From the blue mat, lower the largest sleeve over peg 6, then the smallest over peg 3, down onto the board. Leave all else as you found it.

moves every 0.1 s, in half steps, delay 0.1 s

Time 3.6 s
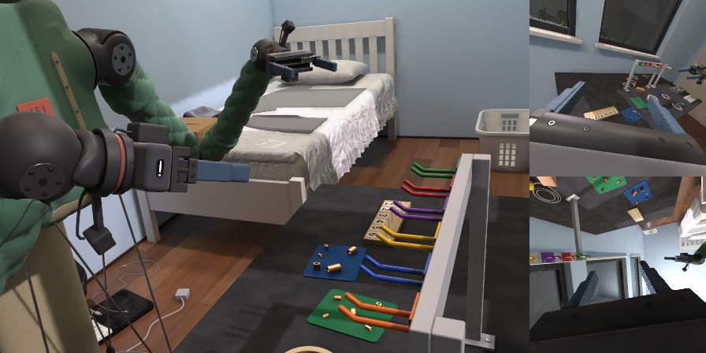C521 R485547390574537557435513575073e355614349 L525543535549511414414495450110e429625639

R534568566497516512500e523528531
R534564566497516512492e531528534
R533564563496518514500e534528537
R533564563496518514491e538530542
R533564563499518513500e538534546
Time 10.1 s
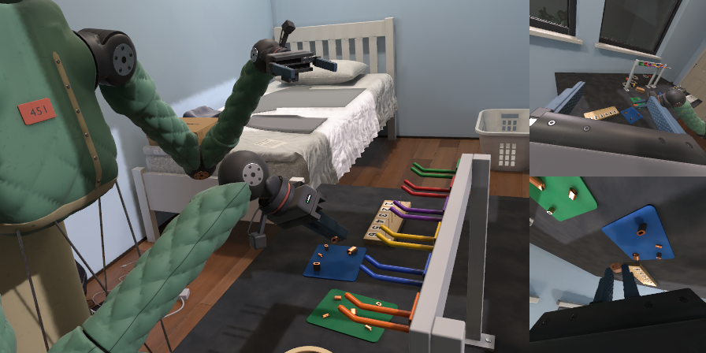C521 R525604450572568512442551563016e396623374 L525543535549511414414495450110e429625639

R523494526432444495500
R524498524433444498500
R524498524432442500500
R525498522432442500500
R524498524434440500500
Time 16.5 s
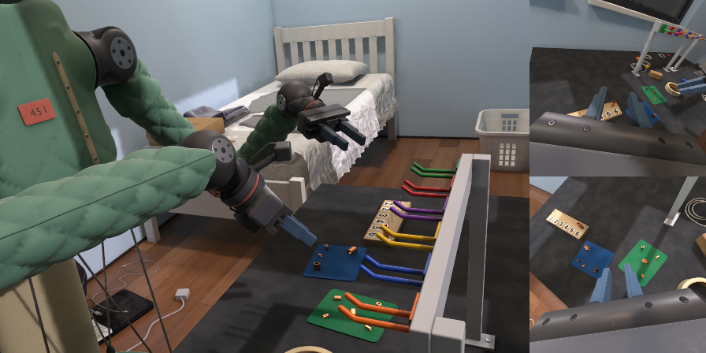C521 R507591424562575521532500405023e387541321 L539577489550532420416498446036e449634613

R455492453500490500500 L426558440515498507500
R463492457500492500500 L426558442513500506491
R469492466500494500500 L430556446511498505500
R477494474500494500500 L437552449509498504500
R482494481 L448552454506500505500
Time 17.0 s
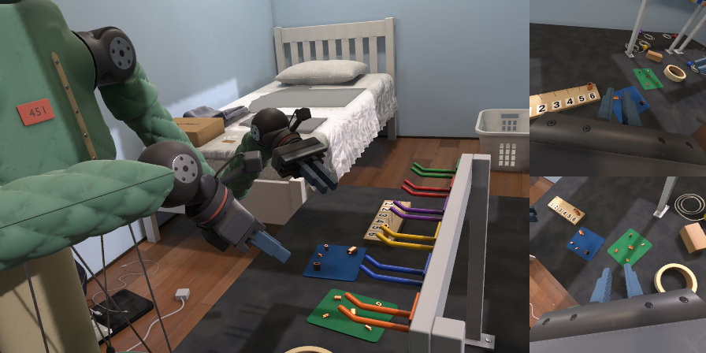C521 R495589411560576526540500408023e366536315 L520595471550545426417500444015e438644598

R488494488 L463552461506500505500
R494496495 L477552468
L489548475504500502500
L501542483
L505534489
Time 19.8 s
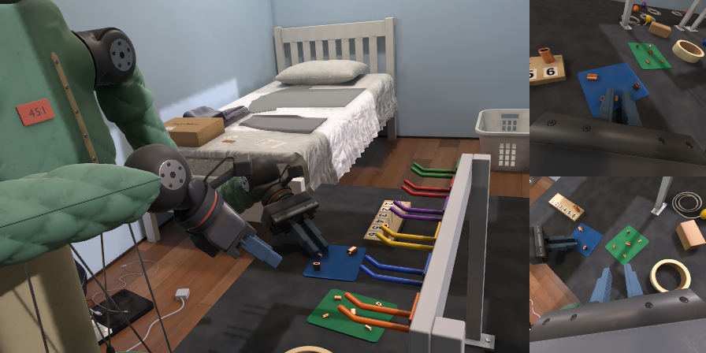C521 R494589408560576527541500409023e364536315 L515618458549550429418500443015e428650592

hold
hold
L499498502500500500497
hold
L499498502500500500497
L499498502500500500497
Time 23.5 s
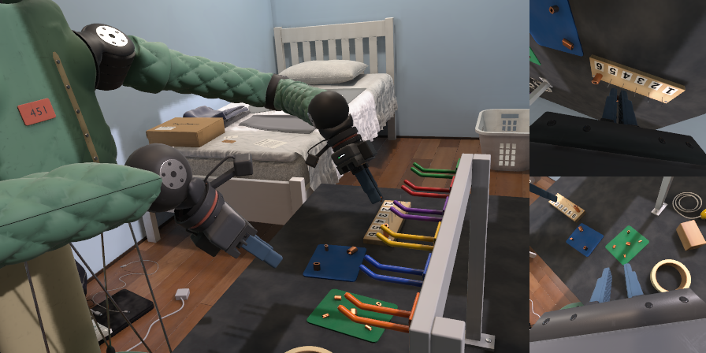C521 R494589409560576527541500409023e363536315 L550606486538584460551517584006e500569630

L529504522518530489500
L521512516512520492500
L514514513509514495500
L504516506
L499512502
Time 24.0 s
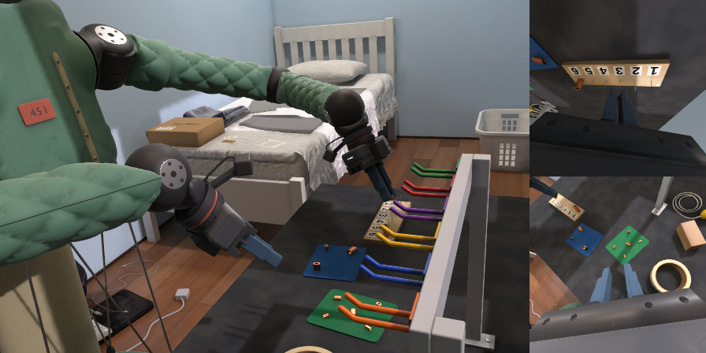C521 R494589409560576527541500409023e363536315 L557609491535586464571501571006e501565631

L498506499
hold
hold
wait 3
L496496498
hold
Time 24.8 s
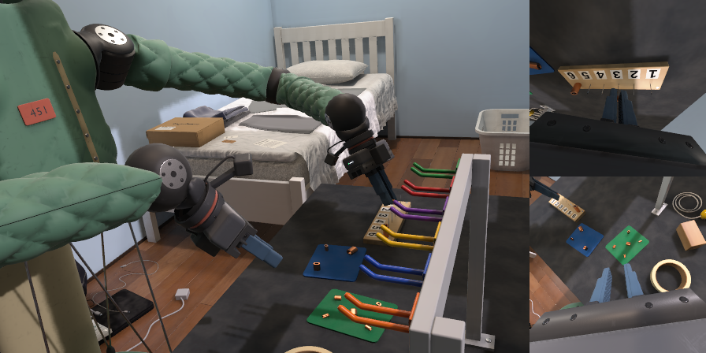C521 R494589409560576527541500409023e363536315 L557611491535587464571500570006e500566631

hold
hold
L500498500
L503500499
hold
L500500500
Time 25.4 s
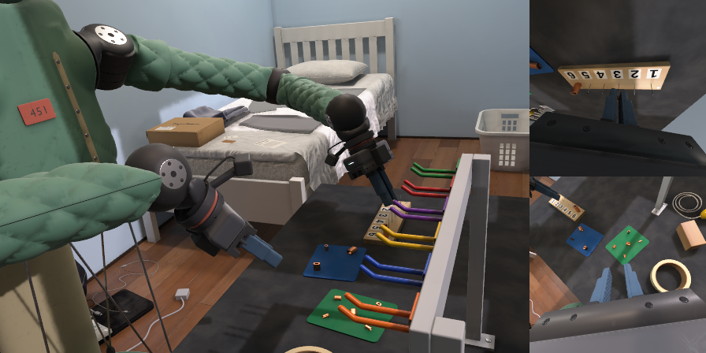C521 R494589409560576527541500409023e363536315 L557612490535587464571500570006e501566631

hold
L498500499
L498500499
hold
L497498501
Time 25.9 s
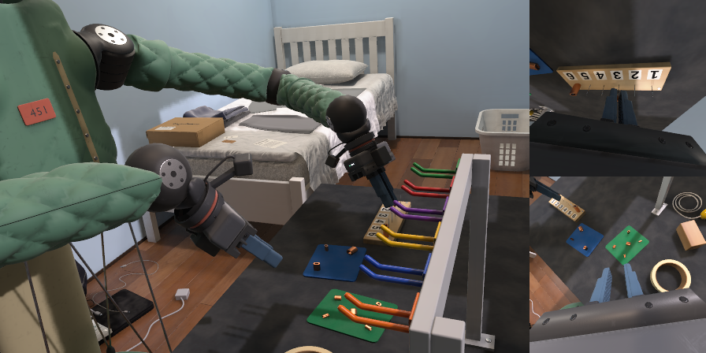C521 R494589409560576527541500409023e363536315 L557612490535587464571500570006e501566630

L497500501
hold
L500500500
L500500500
L498502499
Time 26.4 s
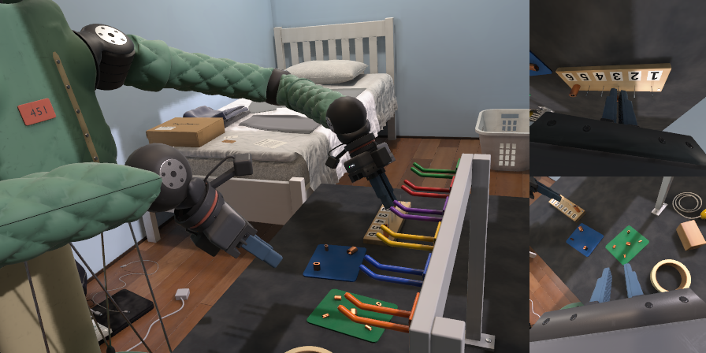C521 R494589409560576527541500409023e363536315 L558613490535587464571500570006e501566630

L497502501
hold
hold
hold
L498500499504500502500
L497506501508500506500
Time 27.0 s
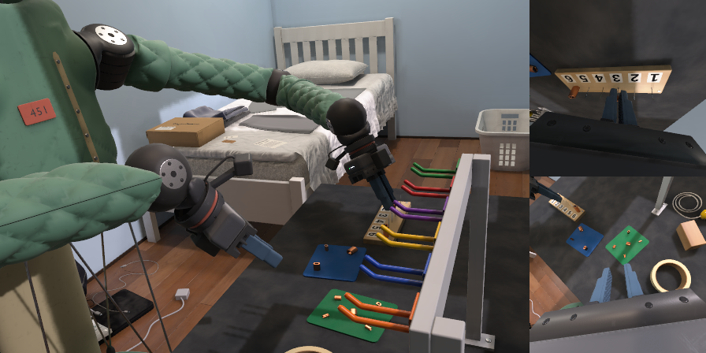C521 R494589409560576527541500409023e363536315 L557614490535587464571500570006e500567631

L497508501514500513500
L497508501519500520500
L496508500520500523500
L496506500519500520500
L497506501514500513500
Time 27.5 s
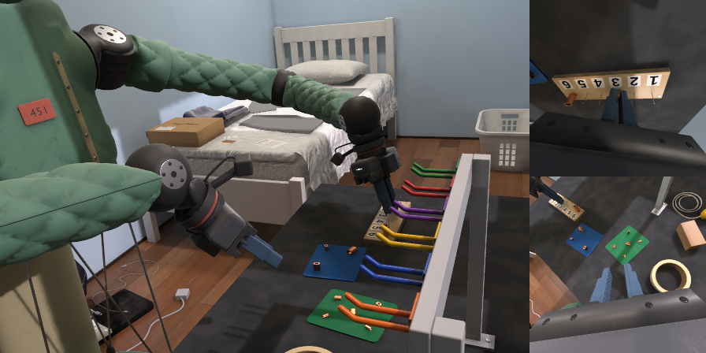C521 R494589409560576527541500409023e363536315 L557617491522595477571500570006e505567624

L498502499510500507500
hold
L497498501
hold
hold
hold
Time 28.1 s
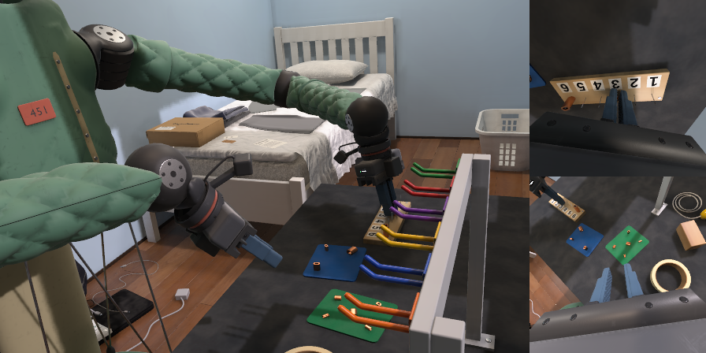C521 R494589409560576527541500409023e363536315 L557618490518597483571499570006e507567620

L498498499500500500510
L498498499500500500507
hold
hold
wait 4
L497490503
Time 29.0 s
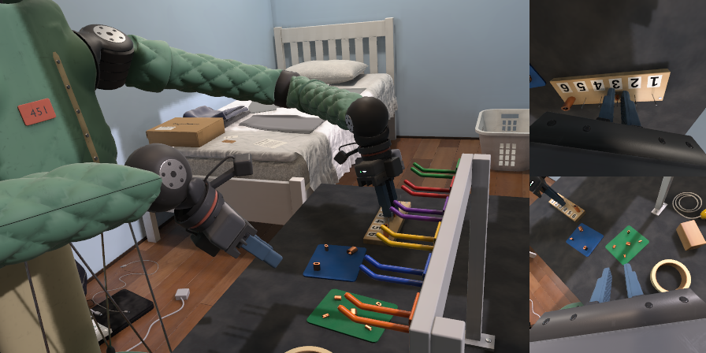C521 R494589409560576527541500409023e363536315 L557618490517597483571500570013e507567619

L496480505
L495466506
L492454507
L490442508
L490434508
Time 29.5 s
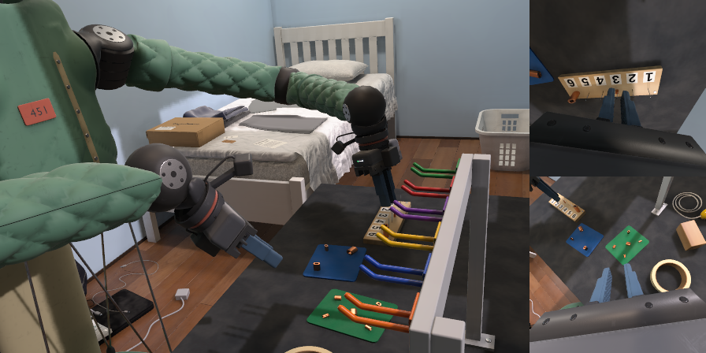C521 R494589409560576527541500409023e363536315 L556609492518597483571499570013e508563621

L492438507
L493444506
L497454503
L497460501
L497472501
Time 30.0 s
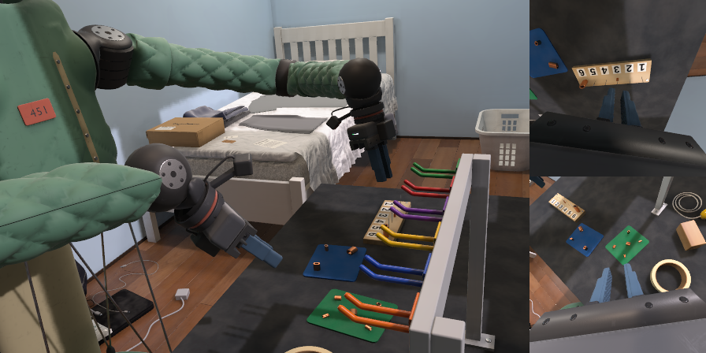C521 R494589409560576527541500409023e363536315 L555597493518597483571499570013e508559622

L497482501
L497490501
L497494501
hold
hold
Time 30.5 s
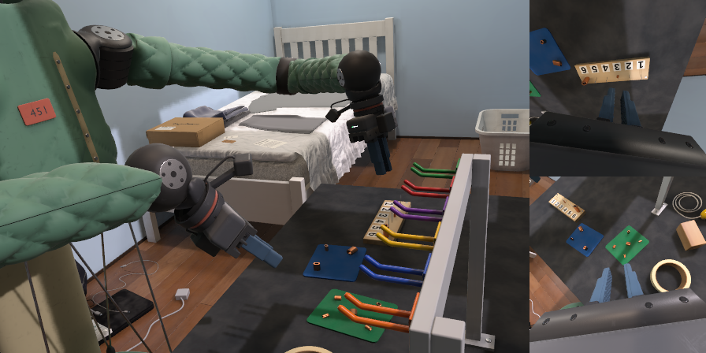C521 R494589409560576527541500409023e363536315 L554594493517597483571500570013e509558622

hold
hold
hold
hold
hold
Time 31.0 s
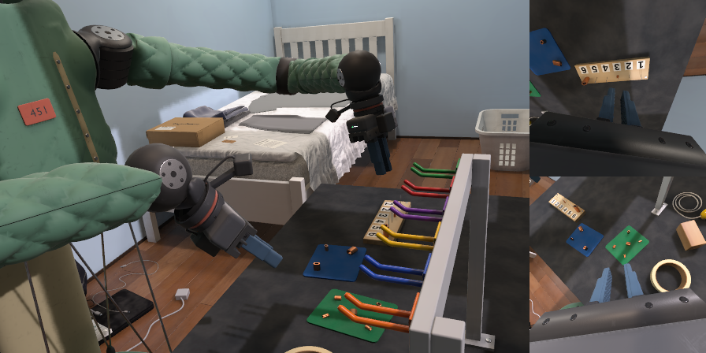C521 R494589409560576527541500409023e363536315 L554594493517597483571500570013e509558622

hold
hold
hold
hold
hold
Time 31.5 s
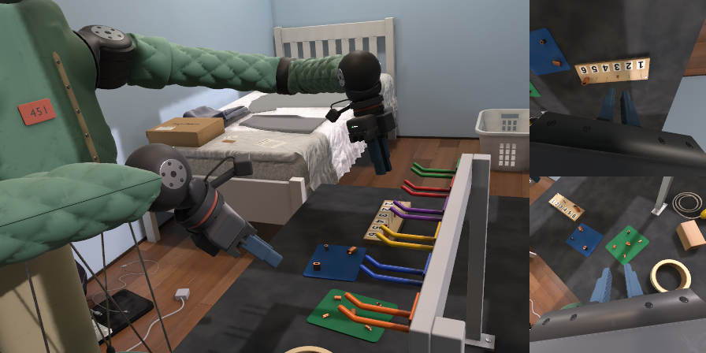C521 R494589409560576527541500409023e363536315 L554594493517597483571500570013e509558622

done
